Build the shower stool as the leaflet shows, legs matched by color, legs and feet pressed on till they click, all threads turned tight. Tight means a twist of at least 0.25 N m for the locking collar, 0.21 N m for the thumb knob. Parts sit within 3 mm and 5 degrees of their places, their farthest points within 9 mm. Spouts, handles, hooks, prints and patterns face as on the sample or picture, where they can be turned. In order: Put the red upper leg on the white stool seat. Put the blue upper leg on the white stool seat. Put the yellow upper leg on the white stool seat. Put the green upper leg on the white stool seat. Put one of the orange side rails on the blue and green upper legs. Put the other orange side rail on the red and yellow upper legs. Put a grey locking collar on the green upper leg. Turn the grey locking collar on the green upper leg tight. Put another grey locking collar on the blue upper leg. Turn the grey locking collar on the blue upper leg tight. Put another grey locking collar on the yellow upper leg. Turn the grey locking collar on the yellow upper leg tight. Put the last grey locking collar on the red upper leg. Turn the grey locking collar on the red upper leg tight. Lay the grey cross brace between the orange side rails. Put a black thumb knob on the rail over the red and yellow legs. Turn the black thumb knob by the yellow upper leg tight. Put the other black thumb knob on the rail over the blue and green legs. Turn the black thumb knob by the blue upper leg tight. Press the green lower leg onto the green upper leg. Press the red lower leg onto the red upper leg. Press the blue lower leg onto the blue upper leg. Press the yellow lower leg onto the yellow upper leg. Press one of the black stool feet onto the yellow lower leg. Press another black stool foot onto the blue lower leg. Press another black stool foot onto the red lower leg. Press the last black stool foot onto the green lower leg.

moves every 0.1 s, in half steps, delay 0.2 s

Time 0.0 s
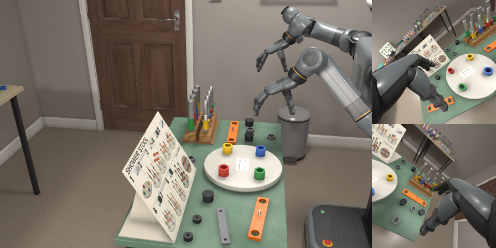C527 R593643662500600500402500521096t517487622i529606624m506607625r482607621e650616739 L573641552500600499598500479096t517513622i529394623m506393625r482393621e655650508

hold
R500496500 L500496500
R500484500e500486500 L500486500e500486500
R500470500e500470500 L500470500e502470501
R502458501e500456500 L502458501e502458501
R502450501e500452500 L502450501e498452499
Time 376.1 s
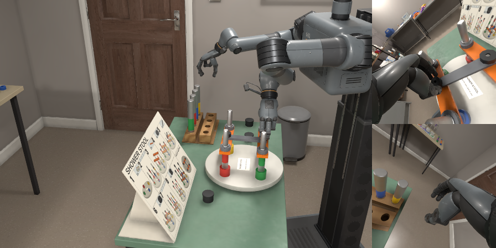C527 R524668718500600500407500538049t517514624i526579624m506580625r487541567e636623725 L571680583499600500504500600029t517476623i526431624m506430625r486457556e564587535

L499502498502402501500t500501500r500501506e509514463
L501500496502402501500r500501505e516522446
L501496498500402500500r500501504
L501500496501402498500
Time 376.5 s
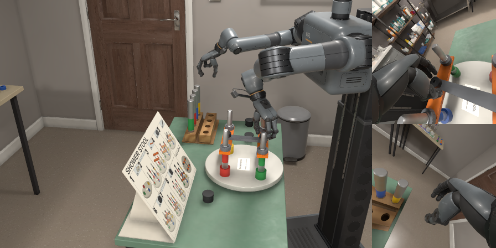C527 R524668718500600500407500538049t517514624i526579624m506580625r487541567e636623725 L571681583499600500438499578041t517482623i526425625m506424625r487459563e565591529

L501500498502400501500r500500501e531506432
L501500498502400501500
L502500499502402501500e542494431
L502500499502402501500
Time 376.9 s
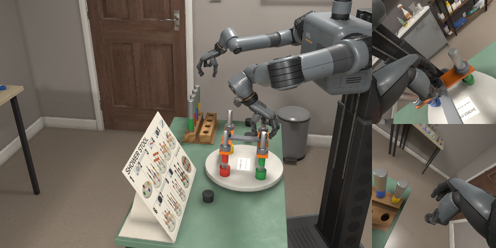C527 R524668718500600500407500538049t517514624i526579624m506580625r487541567e636622725 L571681583499600500401499515041t517482623i526425625m506424625r487460567e571594515

L502500499502402501500
L502500499502402501500e557480436
L502500499502402501500
L502500501502410501500
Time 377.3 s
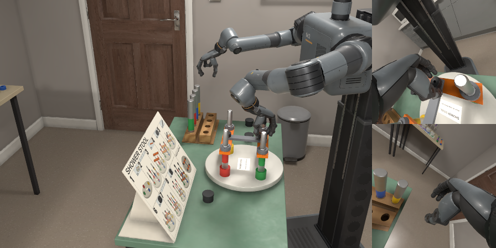C527 R524668718500600500407500538049t517514624i526579624m506580625r487541567e636623725 L571681583499600500418499443041t517482623i526425625m506424625r487460567e581593500

L504500501502422501500
L506498502502448501500
hold
hold
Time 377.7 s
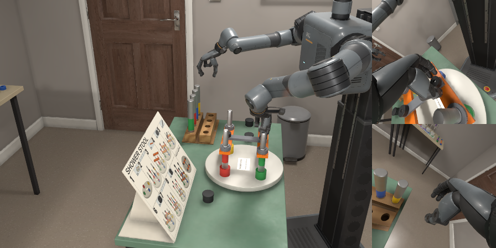C527 R524668718500600500407500538049t517514624i526579624m506580625r487541567e636623725 L572681582500600499472499404041t517482623i526425625m506424625r487460567e593589490

hold
Lt500497500i500503500m500504499
L499500502500504500500t500491500i499509500m500510499
L499500502500510500500t500488500i499511500m500512500
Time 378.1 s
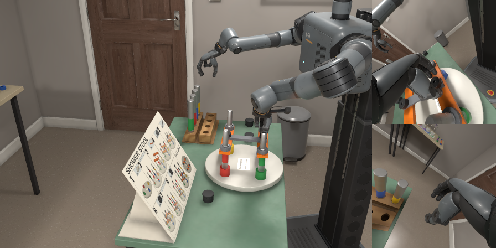C527 R524668718500600500407500538049t517514624i526579624m506580625r487541567e636623725 L572681582500600500481500402041t517482623i526425625m506424625r487460567e595588488

L498500501499518502500t500495499i500502499m500502499
L498502501499528502500t502481494i499508497m500508496r500500498
L496502499498546499500t503465486i499515495m500515493r500500497
L498500501498568499500t504459481i498520493m500519491r500500497
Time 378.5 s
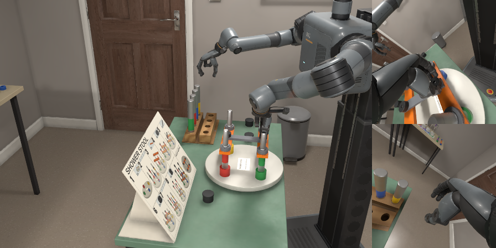C527 R524668718500600500407500538049t517514624i526579624m506580625r487541567e636623725 L572681583499600500474500404025t517475624i525433625m506433625r487460567e593588489

L498500501500588500500r500500497
L495500503500600500500t505460481i498521493m500521491r500500497
L495500503498604499500r500500497
L496500505498604499500t504463483i498519494m500520492r500500497
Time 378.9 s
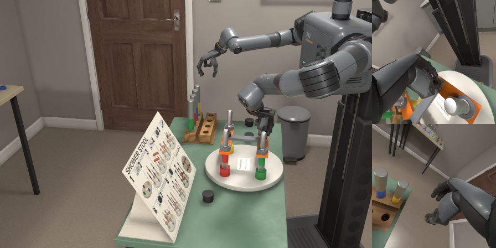C527 R524667718500600500407500538049t517514624i526579624m506580625r487541567e636623725 L572681582499600500432499426021t517471623i525434624m506433623r487460563e585592496

L496500505498604499500t504465484i499518494m500519492r500500497
L496502505500604500500t503468487i499516495m500517494
L498502506499604502500t503471489i499514495m500516494r500499498
L498500506499604502500t503473490i499513496m500515495
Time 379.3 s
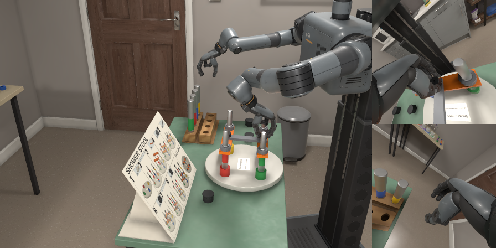C527 R524668718500600500407500538049t517514624i526579624m506580625r487541567e636623725 L571681582500600500400500495021t517471623i525435624m506433624r487460559e574597510

L498500506498604501500t502474491m500514495r500499499
L498502506498606501500t502475491i499513496r500499499
L501502504500604500500r500499499
L501500504500604500500r500499499
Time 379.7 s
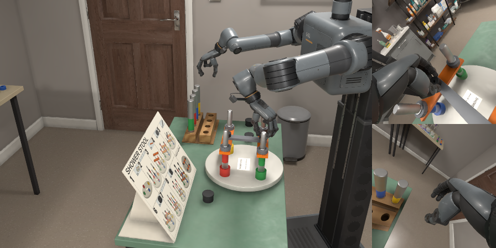C527 R524668718500600500407500538049t517514624i526579624m506580625r487541567e636623725 L571681583499600500425499566021t517472623i525434624m506433624r487459557e567598523

L501500504499600502500t502474491m500515494
L501500502499588502500
L501500502500562500500
L502500501500530500500
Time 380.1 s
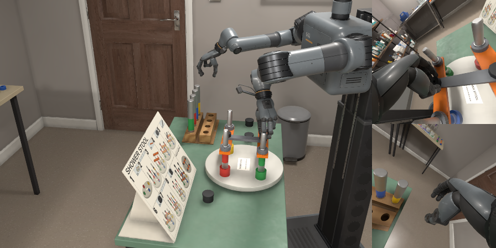C527 R524668718500600500407500538049t517514624i526579624m506580625r487541567e636623725 L571681584500600500491500600021t517472623i525434624m506433624r486457556e565594531

hold
Lt502480494i499509497m500511496
Lt502482494
Lt501491498i500504499m500506498
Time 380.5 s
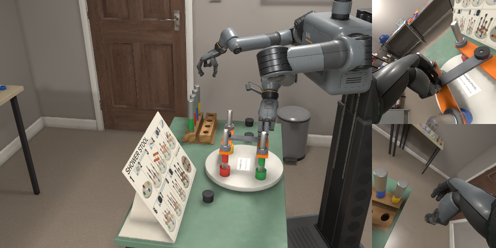C527 R524668718500600500407500538049t517514624i526579624m506580625r487541567e636623725 L571681584499600500520500598022t517472623i525434624m506433624r486457556e564592532

Lt500499500i500501500m500501500e498488506
L500498500t500501500i500499500m500499500e498482512
Lt500501500i500498500m500499500e498476514
L500498500500484500500t500501500i500498500m500498500
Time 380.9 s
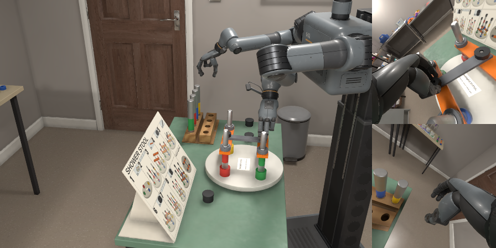C527 R524668718500600500407500538049t517514624i526579624m506580625r487541567e636623725 L571681584499600500520500598024t517474623i525433624m506432625r486457556e564591533

L500498500500456500500t500502500i500498500m500497500
L498498499500430500500t500508500i501493500m500492500r500501504
L499500498500412500500t500507500i501493500r500501505
L499500498500404500500m500497500r500501505
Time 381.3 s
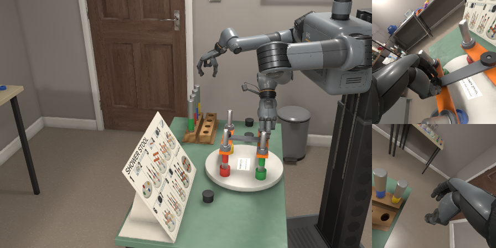C527 R524668718500600500407500538049t517514624i526579624m506580625r487541567e636623725 L571680584499600500497500600030t517476623i526430624m506429625r486457556e564589534

L499500498502402501500i500499500r500501506e511518464
L499500498502402501500r500501505
L501500498500400500500r500501504
L503500497500402500500
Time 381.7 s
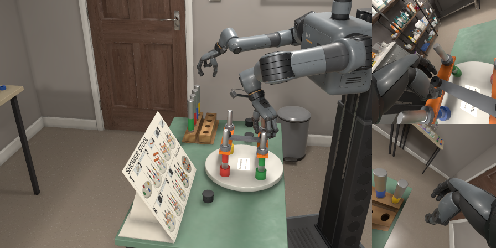C527 R524668718500600500407500538049t517514624i526579624m506580625r487541567e636623725 L571680584499600500432499573041t517482623i526425624m506424625r487459564e566594527

L501500496502402501500
L501500498502402501500
L502500499502404501500
L502500499502402501500e551496428
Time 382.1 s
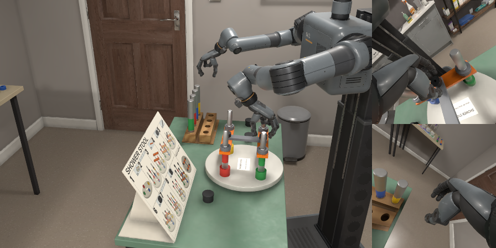C527 R524668718500600500407500538049t517514624i526579624m506580625r487541567e636623725 L571680583499600500400499507041t517482623i526425624m506424625r487460566e571597514

L502500499502402501500
L504500499502402501500e560482435
L504500499502402501500
L502500499502408501500
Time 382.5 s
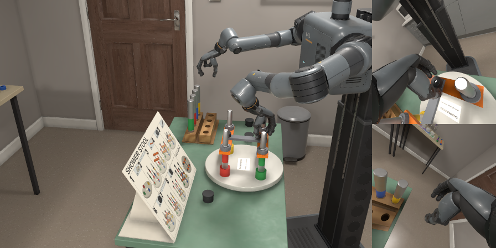C527 R524668718500600500407500538049t517514624i526579624m506580625r487541567e636622725 L571680583499600499422499438041t517482623i526425624m506424625r487460566e582597499

L504500499502420501500
L504500501502444501500e535488475
L503500503502476501500
hold
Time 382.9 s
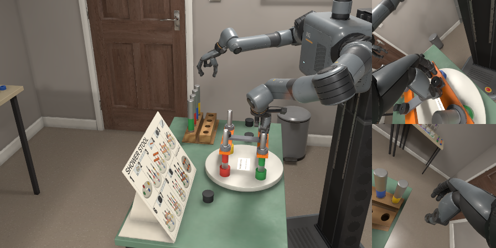C527 R524668718500600500407500538049t517514624i526579624m506580625r487541567e636622725 L572681582500600499475499403041t517482623i526425624m506424625r487460566e595593488

hold
L500500500500500500500
hold
hold
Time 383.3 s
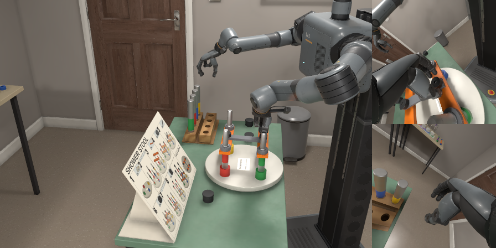C527 R524668718500600500407500538049t517514624i526579624m506580625r487541567e636623725 L572681583499600500481500402041t517482623i526425624m506424625r487460566e596592487

hold
Lt500497500i500502500m500503500
L501500498500506500500t500492500i499508500m500509500
L502502499500510500500t500488500i499511500m500512500
L501502498500516500500t501495499i500502500m500502499
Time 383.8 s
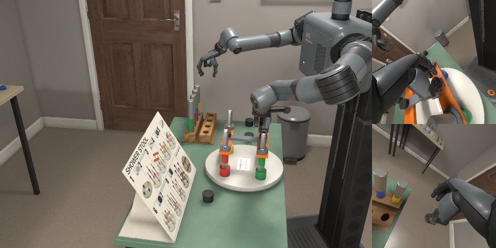C527 R524668718500600500407500538049t517514624i526579624m506580625r487541567e636623725 L572680583499600500481500402040t517481623i526425624m506425625r487460566e596592487

L499502498500524500500t502482495i499507498m500507497r500499498
L498502499500544500500t504467487i499514495m500514493r500500497
L500500500498566499500t504460481i498521492m500520491r500500497
L498500501498586499500t504462482r500500497
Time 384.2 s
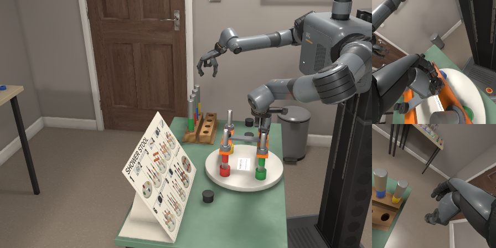C527 R524668718500600500407500538049t517514624i526579624m506580625r487541567e636623725 L572681582499600500469500405024t517473623i525432624m506432624r487460566e594593488

L498500501500598500500t505461481i498522492m500522490r500500497
L497500503500604500500i498521493r500500497
L497500503498604501500t505463482i498520493m500521491r500500497
L497502503498604501500t505464484i499518494m500520492
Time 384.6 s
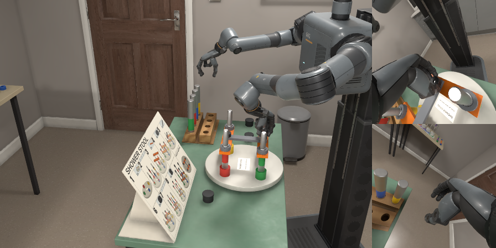C527 R524668718500600500407500538049t517514624i526579624m506580625r487541567e636623725 L571681582499600500421500439021t516471622i525434624m506433624r487460562e584597497

L499502504498604499500t505466486i499517495m500518493r500499498
L499502504498604499500t504468487i499516495m500517493r500499498
L499502504498604501500t504470488i499515495
L501502504499604502500t503472489i499514495m500515494r500499499
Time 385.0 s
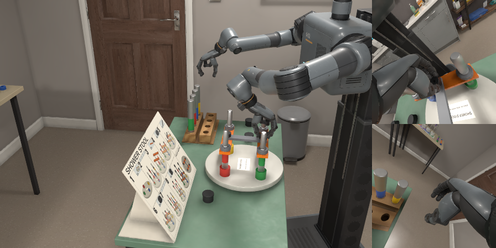C527 R524668718500600500407500538049t517514624i526579624m506580625r487541567e636623725 L571681582500600501401500513021t516471623i525434624m506433624r487459559e573600512

L501500502499604502500t503473490
L501500502498604501500i499513496r500499499
L501502502498602501500i499514496
L501502502500598500500
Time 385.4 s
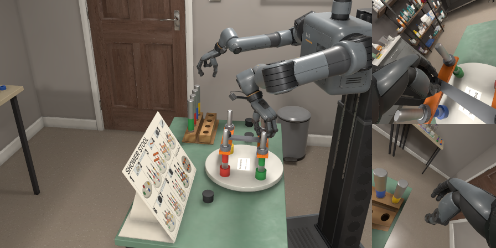C527 R524668718500600500407500538049t517514624i526579624m506580625r487541567e636623725 L571681583500600501438499579022t516472623i525434624m506433624r487458557e567600524

L502500501500588500500t503471489
L502500501499566502500
L502500501499532502500
hold
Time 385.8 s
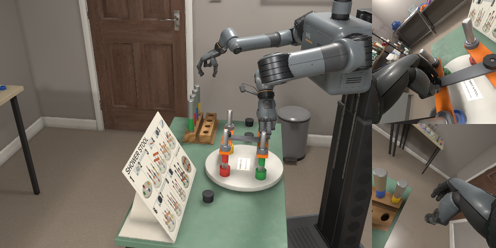C527 R524668718500600500407500538049t517514624i526579624m506580625r487541567e636623725 L571681584500600500505500600022t516472623i525434624m506433624r486457556e565596530

L501500498500502500500t503474491i499513496m500514495
Lt503481494i499509497m500511496
hold
Lt501489497i500505498m500506498
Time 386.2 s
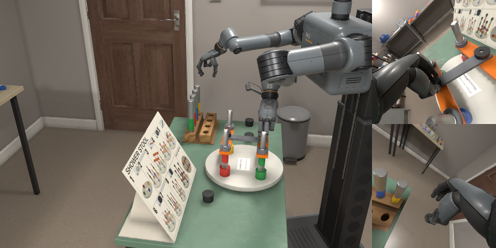C527 R524668718500600500407500538049t517514624i526579624m506580625r487541567e636623725 L571681584500600500519500598022t516472623i525434624m506433624r486457556e565594531

Lt500499500i500501500m500501500e498490506
L501498498t500501500i500499500m500499500e497478511
Li500498500m500498500e495478509
L500498500500486500500t500500499i500498500m500498500e497474516
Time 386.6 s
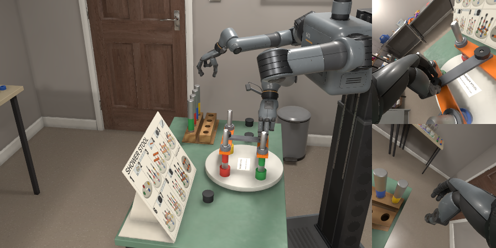C527 R524668718500600500407500538049t517514624i526579624m506580625r487541567e636623725 L571681584500600500519500598025t516474623i525433624m506432624r486457556e565594531

L500498500500458500500t500501500i500497500m500497500e497478516
L498498499502432501500t500508500i501493500m500493500r500501503
L496500499502414501500m500495500r500502506
L499502496500406500500t500505500r500502507e505518470
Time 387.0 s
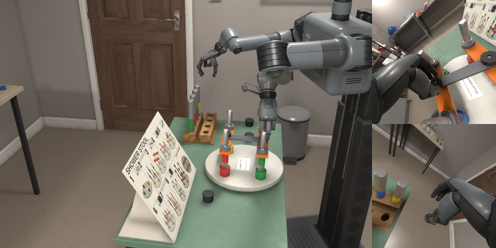C527 R524667718500600500407500538049t517514624i526579624m506580625r487541567e636623725 L571680584499600500499500600030t516476623i526430624m506429624r486457556e564589534

L499500496500402500500r500501506
L501498498502402501500r500500504
L501500498502400501500
L501500496500402500500r500500502
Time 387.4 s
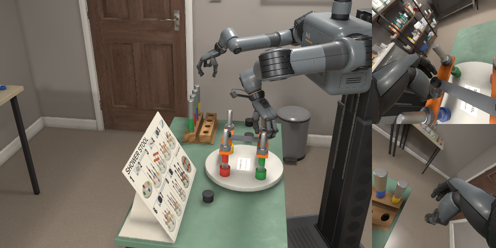C527 R524668718500600500407500538049t517514624i526579624m506580625r487541567e636623725 L571681583499600500433499575041t516482623i526425624m506425624r487460564e565592529

L501500496501402498500
L503500497502402499500
L502500499502402501500
L502500499500402500500e549494427
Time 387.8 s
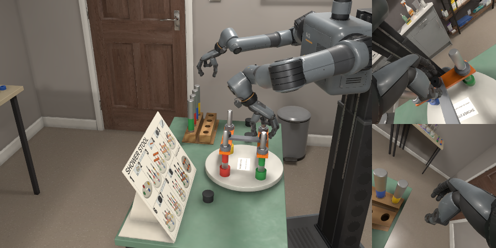C527 R524668718500600500407500538049t517514624i526579624m506580625r487541567e636623725 L571680583499600500400499509041t516482623i526425624m506425624r487460567e571596515

L502500499500402500500
L504500499502402501500e558478432
L504502499502402501500
L502500499502408501500
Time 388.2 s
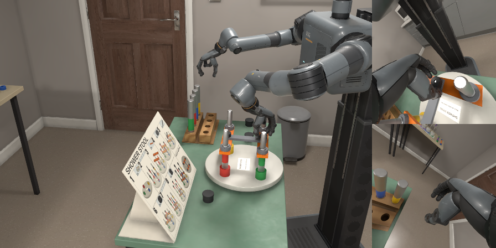C527 R524668718500600500407500538049t517514624i526579624m506580625r487541567e636622725 L571681582500600499421499439041t516482623i526425624m506425624r487460567e581595500

L504500501502418501500
L506498502502440501500
L503498503502474501500
hold
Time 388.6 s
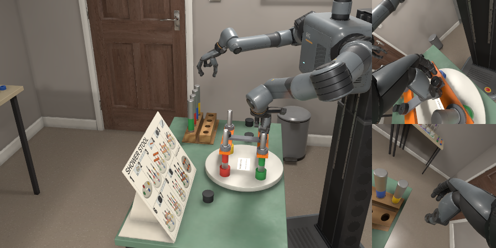C527 R524668718500600500407500538049t517514624i526579624m506580625r487541567e636623725 L572681582500600500474500403041t516482623i526425624m506425624r487460567e593591489

hold
hold
L502500499
Lt501498500i500501500m500502500
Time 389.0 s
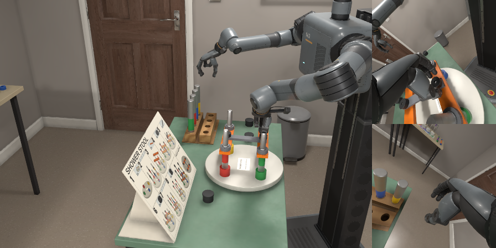C527 R524668718500600500407500538049t517514624i526579624m506580625r487541567e636623725 L572681583500600500481500402041t516482623i526425624m506425624r487460567e596591487

L502500499499504502500t501493500i499506500m500508500
L500502500499508502500t500489500i499511500m500512500
L500502500500516500500t500492501i499508501m500504500
L498502499500524500500t501493499i500502500m500503499r500500499
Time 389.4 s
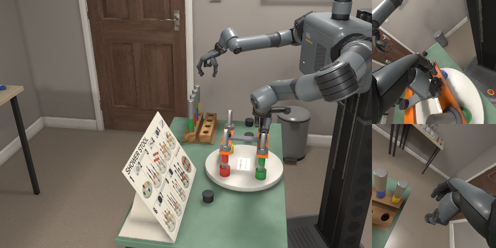C527 R524668718500600500407500538049t517514624i526579624m506580625r487541567e636623725 L572681582499600500478500402032t517478623i526429624m506430625r487460567e596591487

L499502498498542499500t502478493i500507497m500510495r500500497
L499502498498564499500t504464483i499516493m500518491
L498502499498584499500i499517494r500500497
L498500501500596500500t503470488i499516495m500519493r500500497
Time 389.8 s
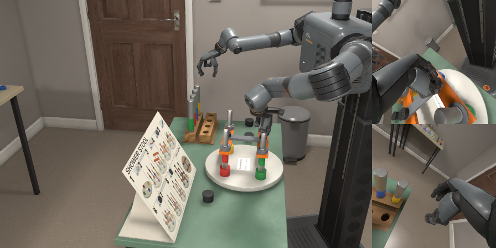C527 R524668718500600500407500538049t517514624i526579624m506580625r487541567e636623725 L572681582499600500455499411022t517471623i525433624m506432624r487460565e592591490

L498500501500602500500t504467486i499517495m500520492r500500497
L497500503498604499500t504462482i498519494m500522491r500500497
L497500503498604501500t504462483m500521491r500500497
L497502503498604501500t504465484i499516494m500520491
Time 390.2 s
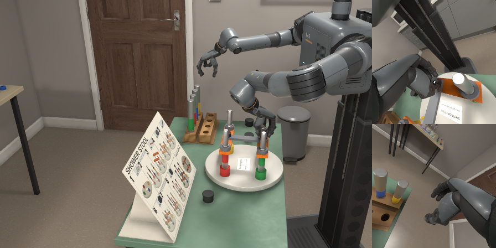C527 R524668718500600500407500538049t517514624i526579624m506580625r487541567e636623725 L571681582499600501407500463021t517471623i525435624m506433624r487460561e581597501

L499502504498604501500t504467486i499515495m500518492r500499498
L499502504498604499500t503469487i499514495m500517493r500499498
L501502504500604500500t503471489i499513496m500516494
L501502504499604502500t503472489i499512496r500499499
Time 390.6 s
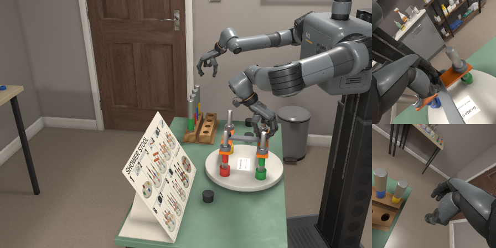C527 R524668718500600500407500538049t517514624i526579624m506580625r487541567e636623725 L571681582500600500408500539021t517472623i525435624m506433624r487459558e571599516

L501502504499604502500t503472490
L503502503499602502500t502473490m500516494r500499499
L503500503499600502500
L503502503500588500500
